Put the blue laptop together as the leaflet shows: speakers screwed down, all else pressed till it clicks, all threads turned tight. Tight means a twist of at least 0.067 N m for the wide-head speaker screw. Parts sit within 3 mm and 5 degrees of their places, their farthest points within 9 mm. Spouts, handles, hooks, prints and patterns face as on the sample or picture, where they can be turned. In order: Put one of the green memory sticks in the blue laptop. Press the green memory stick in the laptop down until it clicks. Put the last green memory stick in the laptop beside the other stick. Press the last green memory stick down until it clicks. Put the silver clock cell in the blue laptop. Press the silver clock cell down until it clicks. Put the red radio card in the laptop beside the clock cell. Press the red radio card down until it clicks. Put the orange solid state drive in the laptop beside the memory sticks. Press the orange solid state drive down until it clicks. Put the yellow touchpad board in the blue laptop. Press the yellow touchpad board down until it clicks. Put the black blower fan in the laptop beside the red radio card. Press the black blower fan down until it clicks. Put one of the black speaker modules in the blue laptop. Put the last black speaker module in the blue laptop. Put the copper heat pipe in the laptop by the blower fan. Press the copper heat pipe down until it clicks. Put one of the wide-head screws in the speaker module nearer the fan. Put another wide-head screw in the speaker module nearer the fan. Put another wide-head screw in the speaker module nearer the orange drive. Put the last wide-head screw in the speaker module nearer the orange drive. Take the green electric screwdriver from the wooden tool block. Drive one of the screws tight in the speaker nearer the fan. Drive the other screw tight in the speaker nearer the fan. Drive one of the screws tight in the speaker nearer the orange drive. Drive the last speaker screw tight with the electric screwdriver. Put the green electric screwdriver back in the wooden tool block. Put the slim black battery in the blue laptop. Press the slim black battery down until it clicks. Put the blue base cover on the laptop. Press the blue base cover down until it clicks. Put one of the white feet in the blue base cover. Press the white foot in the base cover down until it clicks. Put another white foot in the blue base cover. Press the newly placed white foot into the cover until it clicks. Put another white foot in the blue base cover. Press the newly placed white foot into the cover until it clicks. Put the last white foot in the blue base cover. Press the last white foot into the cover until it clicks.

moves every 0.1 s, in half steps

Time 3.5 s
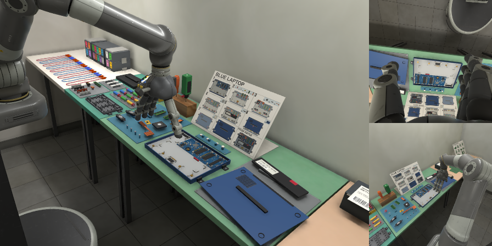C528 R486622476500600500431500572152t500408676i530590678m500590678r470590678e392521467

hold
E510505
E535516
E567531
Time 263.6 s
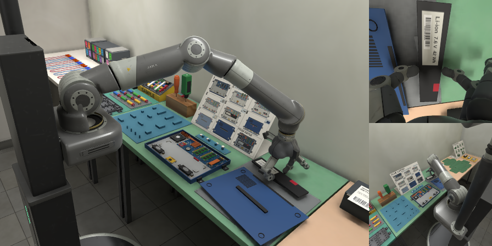C528 R603678482505600503586494551052t500461661i530624657m500537664r470624658e512567495

hold
Rt500505497m500495497
hold
Rt500502499m500501500
Rt500500501i500498502m500498500r500499500
Rt500501501i500495505m500497500r500497503
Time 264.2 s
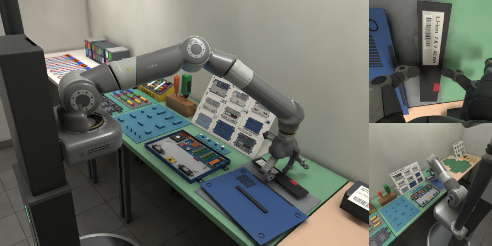C528 R603678482505600503586494551047t500464659i530624657m500534662r470623659e511567495

Rt500502500i500493506m500495498r500496504
Rt500503499i500492506m500495498r500496503
Ri500493505m500494497r500495504
Rt500504499i500492506m500493497r500496503
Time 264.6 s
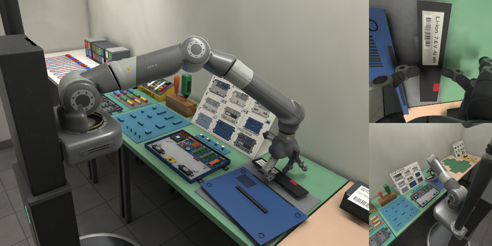C528 R603678482505600503586494551046t500464659i530615664m500534662r470614666e511567495

Ri500492505m500492497r500498502
Rt500505498i500492505m500491496r500498502
Ri500492505r500498502
Ri500492505r500497502
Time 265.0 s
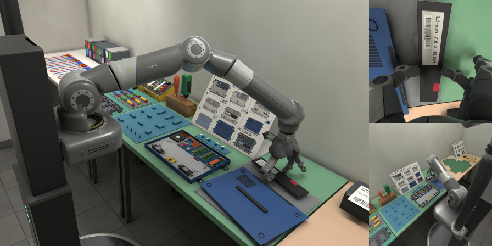C528 R603678482505600503586494551046t500464659i530607670m500534662r470612668e512567495

Ri500492504
R500498500r500497502
Ri500496502
Ri500496502
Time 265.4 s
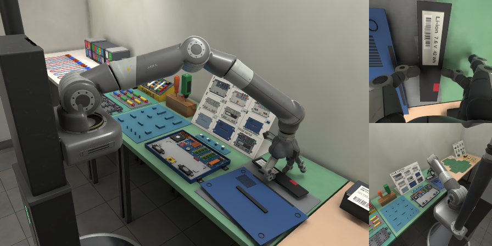C528 R603678482505600503586494551046t500464659i530598675m500534662r470607671e511567495

R500496500
hold
R500494500
R500492500
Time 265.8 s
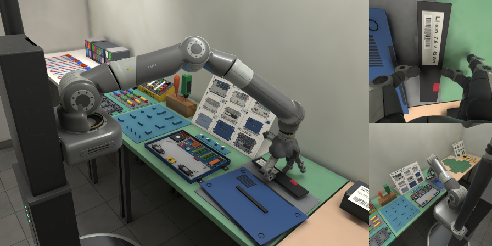C528 R603678482505600503586494551046t500464659i530595676m500533662r470607671e511566495

R500488500
R500484500
R500484500
R498490499
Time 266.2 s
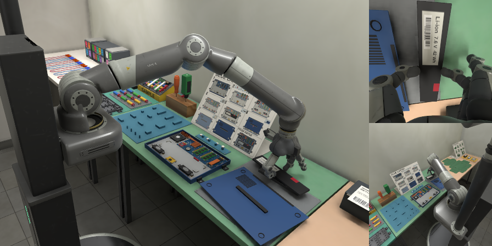C528 R603675482505600503586494551046t500464659i530595676m500533662r470607671e511565495

hold
R500498500
hold
Ri500507497r500502498
Rr500504498
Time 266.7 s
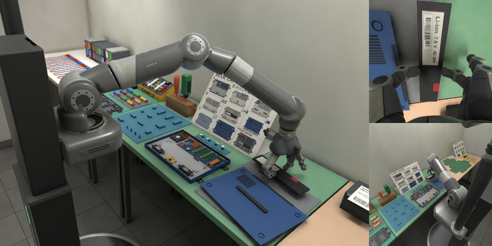C528 R603675482505600503586494551046t500464659i530595676m500533662r470607671e511564495

Ri500507497r500505496
Ri500507496r500506496
Ri500506496r500506496
Ri500506496r500506496
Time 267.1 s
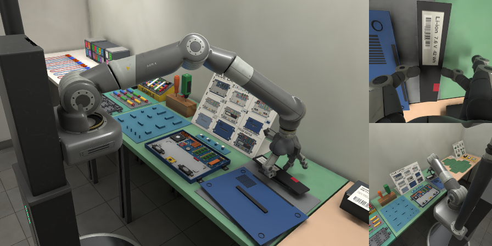C528 R603675482505600503586494551046t500464659i530605671m500533662r470614666e511564495

Ri500506496r500505496
Ri500506496
hold
hold
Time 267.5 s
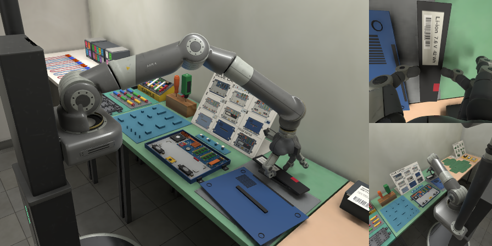C528 R603675482505600503586494551046t500464659i530612667m500533662r470615665e511564495

R487490500
R471482498
R442476496
R417474496499498502500
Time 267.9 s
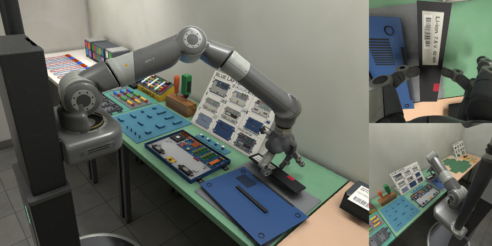C528 R596672481506600503586493551046t500464659i530613666m500533662r470615665e507557497

R400472495499496502500
R391472496499496502500e440418522
R389478502500496503500e438426521
R390482511499496504500
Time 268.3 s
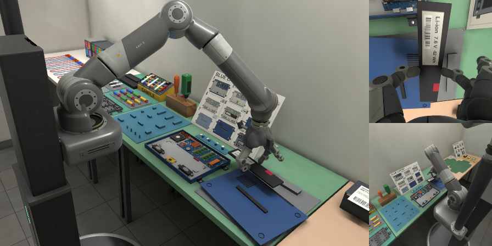C528 R576667480506600503585493553046t500464659i530613666m500533662r470615665e494538502

R391488519498496503500
R391492526498494503500
R390496531498494503500
R393498533500494503500
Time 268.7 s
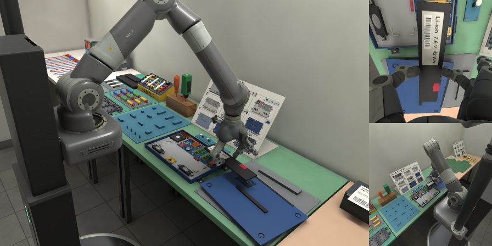C528 R549665486505600502582495556046t500464659i530613666m500533662r470615665e480525504

R393500536500496503500e440462512
R395500537498496503500
R397504544498494503500
R401508549500494503500
